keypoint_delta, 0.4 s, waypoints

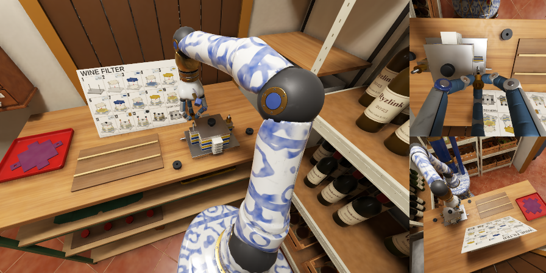R -46 414 486, 1 100 -3, -98 2 20, 14, tips 0 -15 146, 14 8 146, -13 7 145. Base. Camera 592, 0 74 67, 100 0 0

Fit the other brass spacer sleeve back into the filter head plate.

R500510499486500503514499497t500511495i485491491m515493492 B500500500
